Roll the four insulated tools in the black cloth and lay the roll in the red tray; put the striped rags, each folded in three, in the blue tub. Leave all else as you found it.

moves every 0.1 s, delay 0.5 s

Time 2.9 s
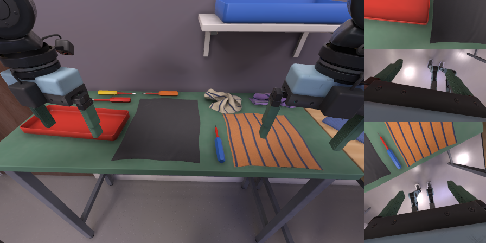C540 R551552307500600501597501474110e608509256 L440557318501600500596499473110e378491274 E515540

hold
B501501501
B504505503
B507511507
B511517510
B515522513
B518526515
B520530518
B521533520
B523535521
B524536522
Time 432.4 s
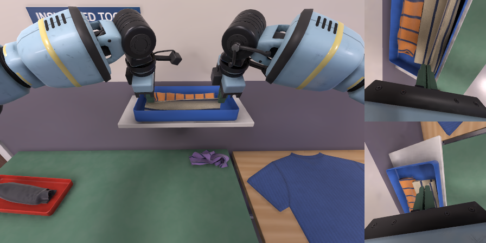C535 R529558371500591542503542410002e590526304 L474558371500591542503542409001e410525308 E500536

R500506512495500500500 L499506513495500500500
R500506513495500500500 L500506513495500500500
R500506513496500500500 L500507512495500501500
R500506511496500500500 L499507512495500501500
R501506510495500500500 L500507512496500500500
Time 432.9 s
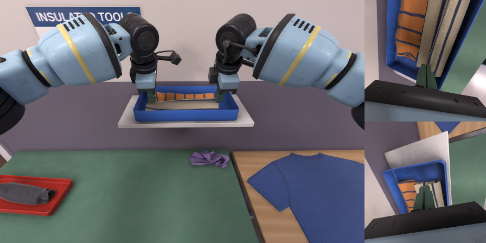C535 R529562377500594534503534406002e583528307 L474562377501594534503534406001e417527310 E500536

R501507510495500499500 L500507510496500500500
R500506508497500499500 L499506507496500500500
R500504505498500500500 L499504505
L500502502499500500500
hold
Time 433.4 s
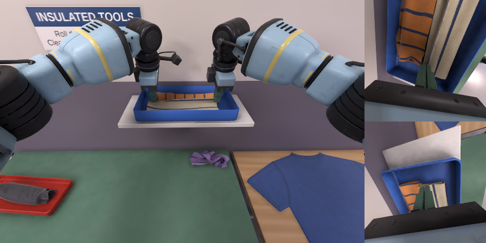C535 R529565384500597525503525403002e574529310 L474565384500597525503525403001e427529312 E500536

hold
hold
R500500502500500500516 L499500501500500501515
R500499504 L500499501
R500499504
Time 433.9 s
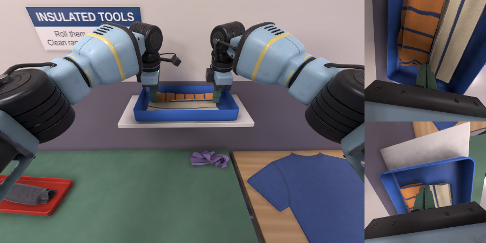C535 R529568387500598519503519402002e566530311 L474568388501598519503519402001e436530313 E500536

R499499503 L501498500
hold
R499499501
R500496501 L500497500501500500500
R500492501502500500500 L500492500502500500503
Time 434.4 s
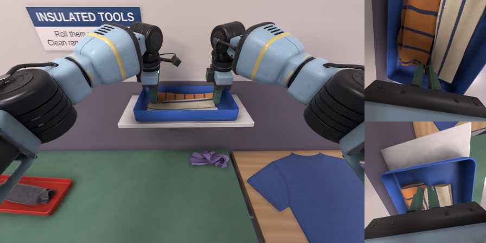C535 R529568388500598519503519402018e565530311 L474568388500598519503519402016e437530313 E500536

R500485499504500500500 L500485498504500500500
R500480496506500500500 L500481496506500500500e482488497
R500479491507500500500 L500479492507499500500
R500482486507500500500 L500481487507499500500
R501486483507500500500 L500484484507500500500
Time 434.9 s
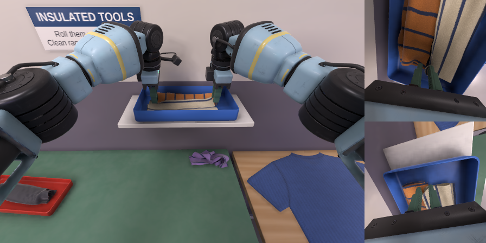C535 R529567389500598519503519402018e563529311 L474567388500598519502519402016e437529312 E500536

R501486482507500500500 L500486483507500500500
R500487480506500500500 L500486482507500500500
R500487480506500500500 L500486482507500500500
R501487481506500500500 L500487483507500500500
R501488482506500500500 L500488484506500500500
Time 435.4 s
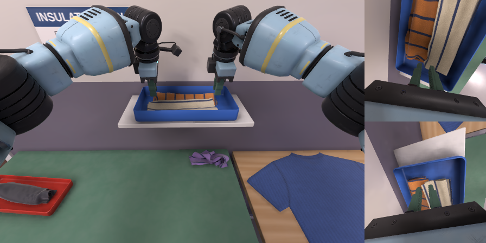C535 R529557386500595530503530405018e573525309 L474557385499595530503530405019e427524311 E500536

R500491487505500500500 L500490487504500500500
R500494492503500500500 L500493492503500500500
R500497496 L500497496
hold
hold
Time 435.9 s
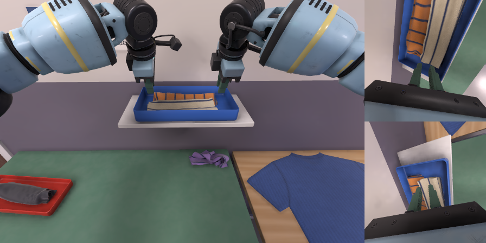C535 R529550375500591542503542409018e586522305 L474550375500590543503543410019e414521308 E500536

hold
R501502493500500500503 L500502494e496497498
R501504485 L499503485499500500503
R503506473499500500500 L498505474
R504508465498499500500 L497507466499500500500
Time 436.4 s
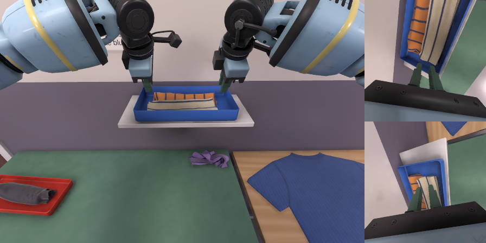C535 R529547371500588547503547412018e590521303 L474547371500588547503547412019e411519306 E500536

R505513463497497498500 L496513462498499500500
R506519465497494496500e518503491 L496518464497498499500
R507523474497490494500 L496523473497498499500
R507524484498487492503 L496525482497497499500
R507525492498487491500 L496526489496497499500e492509499
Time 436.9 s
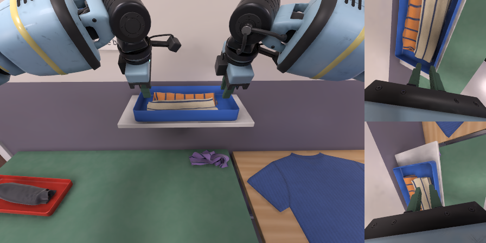C535 R530549362500589546503546411021e593521301 L474549362500589546503546411022e407518305 E500536

R506524496498487491500 L496522493497497498500
R506523497498486491500 L497519495498497499500
R506523498499486491500 L497518497498497499500
R506523499499486491500 L498516497498498499500
R506522499499487492500 L498516497498498499500
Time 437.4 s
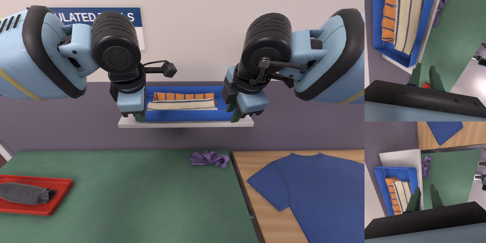C535 R533560349502590543523542412024e602524298 L471560348499591542508542410022e399523303 E500536

R505522499498487492500 L498516497499498499500
R505523499498487491500 L497516497499497499500
R505523499499486491500 L497516497
R506522499499486492500 L498516498498498499500
R506522499499487492500 L498516498498498499500
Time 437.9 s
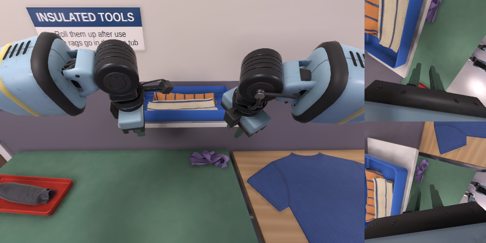C535 R536572348506590542551533421024e604529298 L470570345500592538513538408022e396527303 E500536

R506523499499487491500 L498517497499497499500
R506523499499486491500 L497519496498497499500
R506524499499486492500 L497522496498497499500e497508500
R506525501500487492500e502506500 L497525497498496499500
R507528503500487492500e501507500 L497528496497495498503
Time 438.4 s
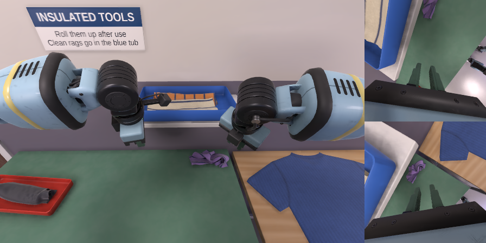C535 R539585347510590542574521436024e606534298 L468579344500593536518535408022e395532303 E500536

R507531506501486493500e503511499 L497532496496493498500
R507534509502486494500 L498534497497492498500
R507537513504487496500 L499532497497492498500
R507537516505488498500 L499525498497493497500
R507538517505489499500 L499517499498495498500
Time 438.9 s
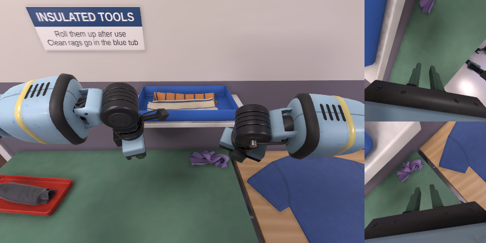C535 R542598347514589544590507457024e607538298 L467590342499595532524531408022e393537303 E500536

R507538518505489499500 L499512499499497499500
R507537518505490499500 L501516499498496499500
R507537520505490500500 L500524499497494498500
R505535524505491500500 L500528499497493498500
R504532527504493500500 L500526499498493499500
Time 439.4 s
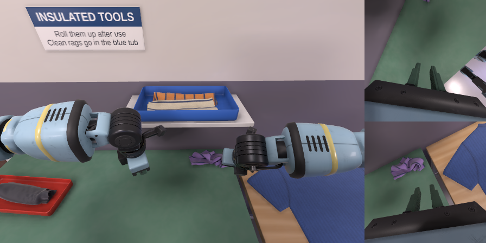C535 R546617354510585552598501480024e608546297 L466606340500597526538524411025e393546303 E500536

R503526531e485512508 L500519499499495499500e502507501
R502520534e480509511 L500511499
R500513528501500500500e483507509 L499505500
R499508518e488505506 L500503500
R500504508
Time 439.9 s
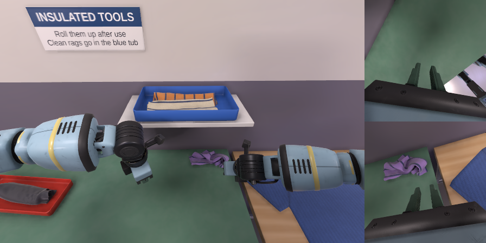C535 R550637365501580560600500498024e608557296 L466617340500598522547519414025e393552304 E500536

R500500503
hold
hold
R500501502
R501502504
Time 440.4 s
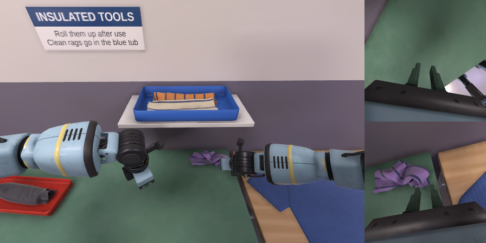C535 R550646378500579561600499500024e600562300 L466622339500598521550518416025e394555304 E500536

R502504507
R502505510
R502506511
R502506511
R501508509
R500509507
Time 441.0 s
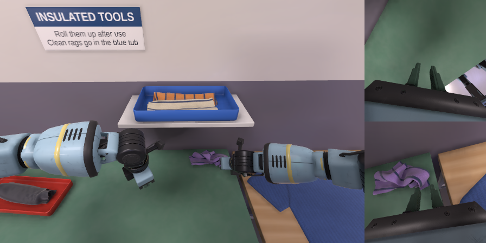C535 R551646379500579561600500500024e599563301 L466622339500598521550518415025e394555304 E500536

R501508504
R500506503
hold
hold
hold
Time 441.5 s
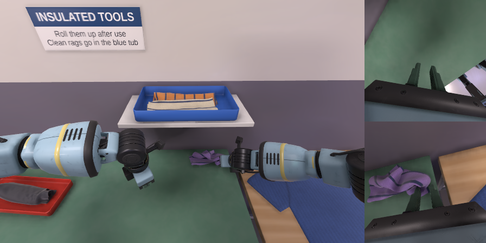C535 R552650385500579561600500500024e595565302 L466622339500598521550518415025e394555304 E500536

hold
R500501499
R500502498500500500496
hold
hold
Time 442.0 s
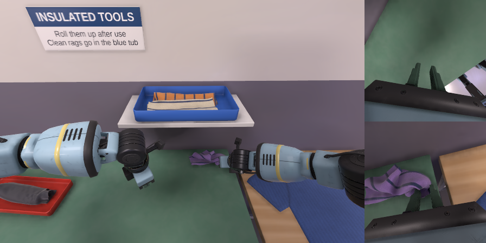C535 R552652386500579561600500500024e594567303 L466622339500598521550518415025e394555304 E500536

hold
R501502499500500500496
hold
hold
hold
R501502500499500500496
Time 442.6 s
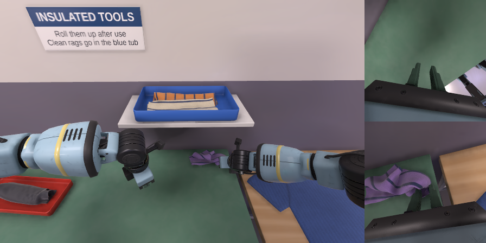C535 R552652386500579562600500500020e594567302 L466622339500598521550518415025e394555304 E500536

hold
hold
R501502500500500499497
R501502500500500499494
R501502500500500500495
hold
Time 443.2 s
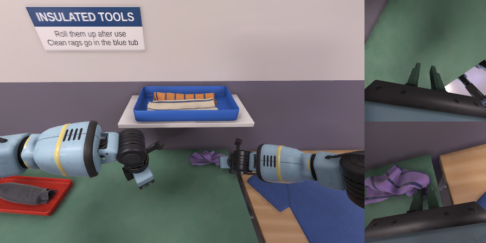C535 R552652386500579562600501500013e594567302 L466622339500598521550518415025e394555304 E500536

hold
hold
hold
hold
hold
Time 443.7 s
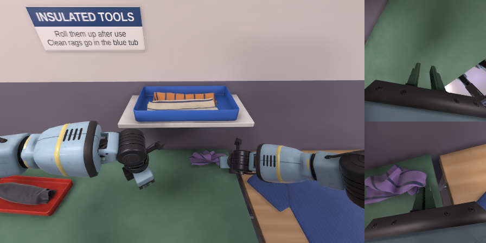C535 R552652386500578562600500500003e594567302 L466622339500598521550518415025e394555304 E500536

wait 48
R501499496
R500495492
R499489486
R498485481499500500500
R496485477498500500500
R496487475497500499500
R496489474496500499500
R496490473496500500500
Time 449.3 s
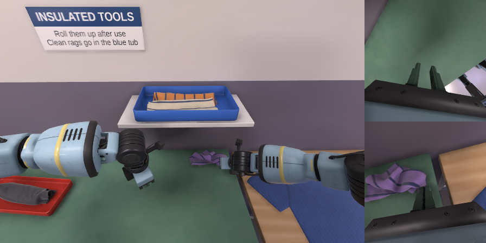C535 R551651383500579562600500500003e596566302 L466622339500598521550518415025e394555303 E500536

R496490473496500500500
R496490474496500500500
R496491473496500500500e507490497
R495491473496500500500
R495491473495500500500
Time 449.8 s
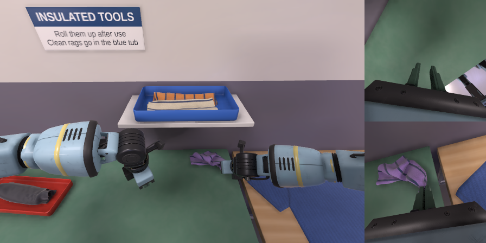C535 R549643370500581558600500500003e603561299 L466622339500598521550518415025e394555304 E500536

R496492473495500500500
R496493472495500500500
R496494472494500500500
R496495472493500500500
R496495472493500500500
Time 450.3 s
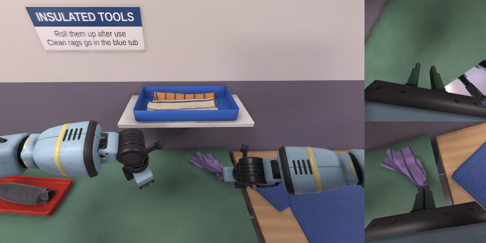C535 R547638355500585552600500500003e608556296 L466622339500598521550518415025e394555304 E500536

R496496472493500499500
R496496472493500499500
R496496471492500500500
R496496471492500500500
R496496473493500500500e500495500
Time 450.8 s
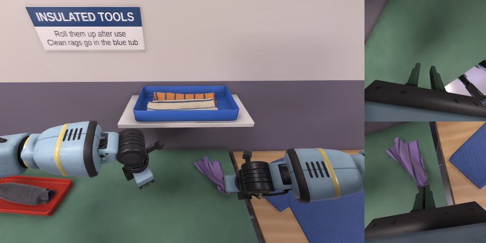C535 R544634340499590543600500500003e611553294 L466622339500598521550518415025e394555304 E500536

R496496475494500500500e499495501
R497497480495500500500
R498499486496500500500
R499499493498500500500
hold
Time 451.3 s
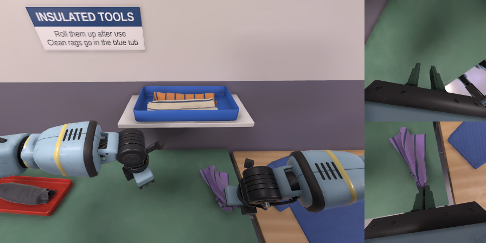C535 R542632325500595531600500501003e613552293 L466622339500598521550518415025e394555304 E500536

hold
hold
L504502499500502498500
L509505498500503496500
L515508497500506493500
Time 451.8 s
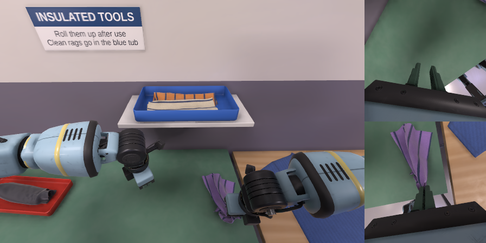C535 R541631317500597524600500500003e613550293 L466622339500598521550518415025e394555304 E500536

L521511496500508490500
L524513496500509488500
L524513496500509488500
L525513495500509488500
L525513495500510487500
L525513495500510487500
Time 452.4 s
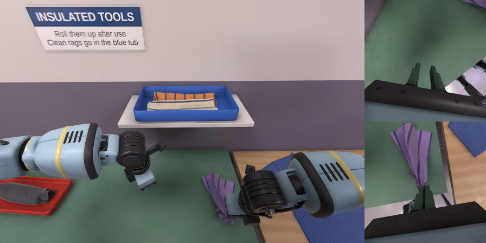C535 R541631317500597524600500500003e613551293 L470624339507598521547515413025e394557303 E500536

L525513495500509488500
L527513495500508489500e508513500
L528513496501508490500
L528513495501507491500
L528513494500506492500
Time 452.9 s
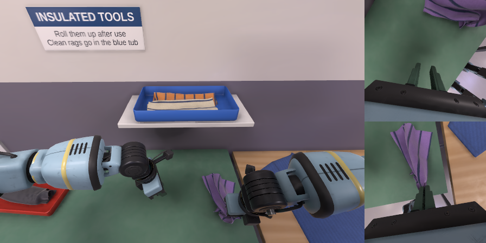C535 R541631317500597524600500500003e613551293 L483630336532593517533506406025e394565302 E500536

L528511495500505493500
L528511496501504494500
L528511496501503495500
L528510496501503496500
L528510496500503497500
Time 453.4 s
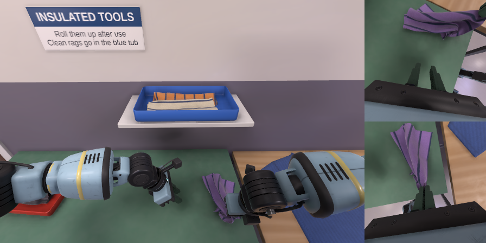C535 R541631317500597524600500500003e613551294 L497637333551585511519501402025e399573301 E500536

L526509497500502497500e521507503
L520507497501501497500
L513505498501501498500
R500500500 L506503498
hold
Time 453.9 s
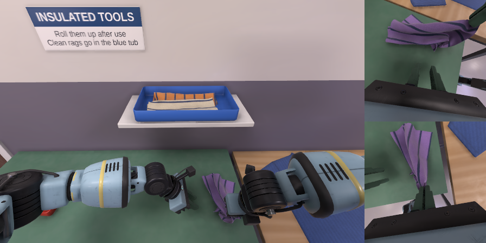C535 R541631317500597524600500500003e613551294 L513643331561579507512500401025e409581302 E500536

hold
hold
L501501500
L503502500
L507504499
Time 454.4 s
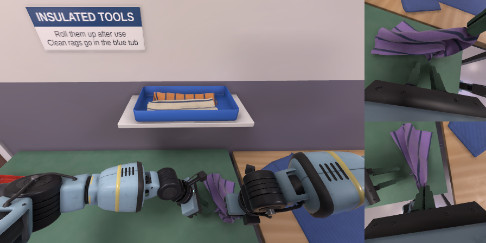C535 R541631317500597524600500501003e613551294 L522646329564577506509500400025e416584303 E500536

L509505499
L509506498
L509506498
L510506499
L511504500
L511503500
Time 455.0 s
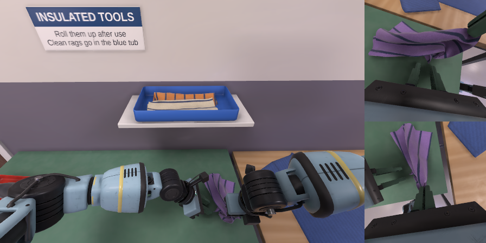C535 R541631317500597524600500500003e613550293 L524648329564577506509500400025e418585303 E500536

L510503500
L507502500
L505501500
hold
hold
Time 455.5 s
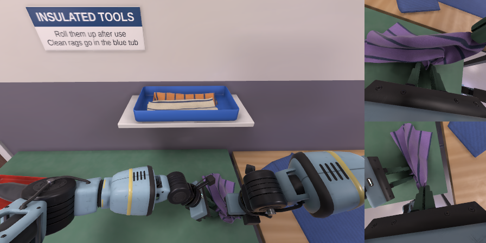C535 R541631317500597524600500500003e613551293 L530650328564577506509500400025e423587303 E500536

hold
L502501500
L504501500
L505500500
L505500500
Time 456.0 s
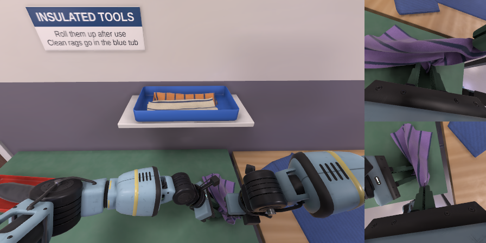C535 R541631317500597524600500500003e613550293 L533651328564577506509500400025e427588303 E500536

L504500500
L503500500
hold
hold
hold
hold
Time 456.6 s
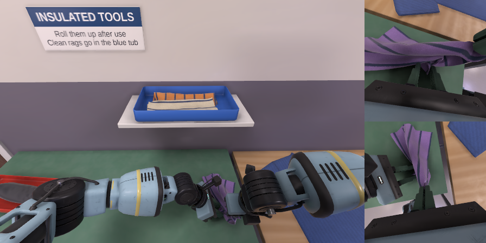C535 R541631317500597524600500500003e613550293 L534651328564577506509500400025e429588303 E500536

L500500500500500500496
hold
hold
hold
hold
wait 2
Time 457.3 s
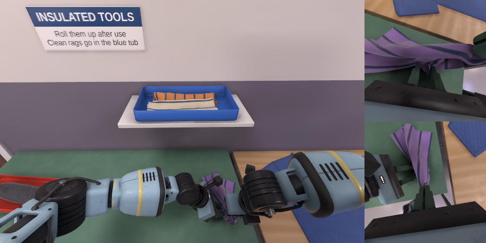C535 R541631317500597524600500500003e613550293 L535651328564577506509500400021e429588303 E500536

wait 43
L500500500500500500496
hold
L500500500500500500496
hold
hold
hold
L500500500500500500496
hold
hold
hold
hold
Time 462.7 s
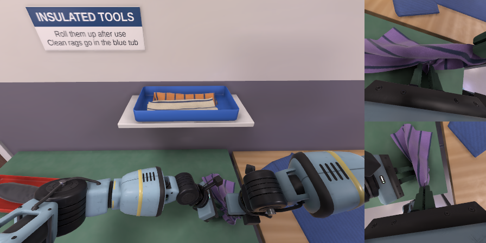C535 R541631317500597524600500500003e613550293 L535651328564577506509500400016e429588303 E500536

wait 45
L500500500500500500494
L500500500500500500494
hold
L500500500500500500495
hold
hold
hold
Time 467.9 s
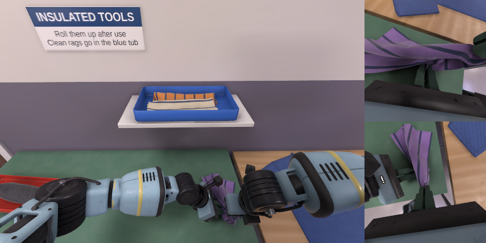C535 R541631317500597524600500500003e613550293 L535651328564577506509500400003e429588303 E500536

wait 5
R500499500 L498498501
R500498501 L494495501
R500497501 L490490502500500501500
R501496501 L487487502500500502500
R501493503 L485486503499500503500
R500491504 L485485502499501503500e488485506
R499489506 L484485502500501504500
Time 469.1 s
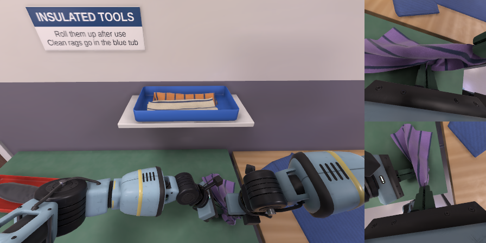C535 R541631317500597524600500500003e613550293 L535651328564577506509500400002e429588303 E500536

R498487507501500500500 L484485502500500505500
R497488507 L484486502499500506500
R497489506501500500500 L484485502499501507500
R498493504 L484485502499501507500
R499497502 L484484502499501507500
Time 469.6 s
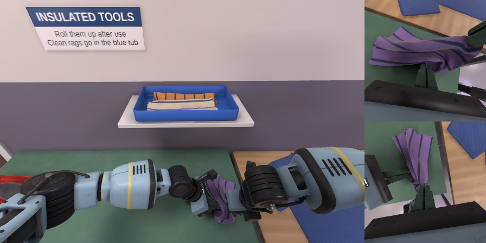C535 R541628318500597524600500501003e613549293 L528644330561579505509500400002e423583305 E500536

R500498501 L484485501499501507500
R500498501 L484485502499501507500
R499498501 L484485502499500507500
R499498502 L485484502499500507500
R498493504501500500500 L485484502500501506500
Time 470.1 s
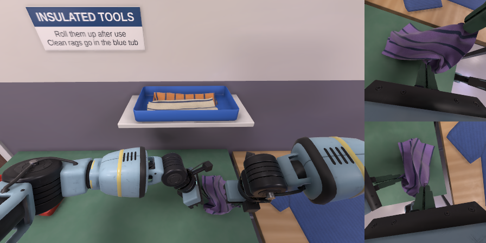C535 R540622322500597526600500500003e613546294 L519637331552585504508501400002e418575307 E500536

R497488506 L485484502500501506500
R496484508501500500500 L485484502500500506500e496482503
R495483509501500499500 L486484502501500506500
R494481508501500500500 L487483502502501506500
R494481507501500500500 L488482502502500505500
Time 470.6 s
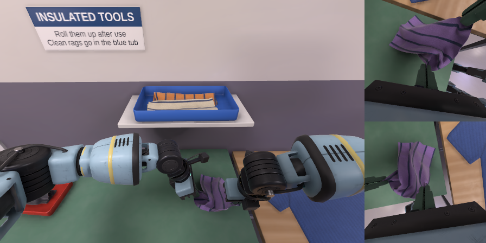C535 R540621322500597526600500500003e612545294 L510628332540591503507500400002e415567309 E500536

R494482507502500500500 L489481502503500505500
R493483506 L489481502504500504500
R494484505e494488503 L489481502504499504500
R494484505501500500500 L490480502504499504500
R494485505 L490480502504500505500
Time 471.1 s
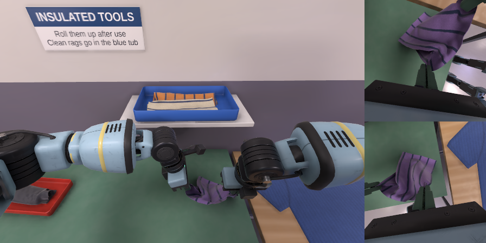C535 R537612326500596527600500500003e611541295 L503620333530595504506503400002e412558310 E500536

R494485505 L490480502504500504500
R494485505501500500500 L490481502504500504500e496482498
R494485505 L489481502504500504500
R494484505 L490481502504499504500
R495486504501500500500 L490482501504499504500
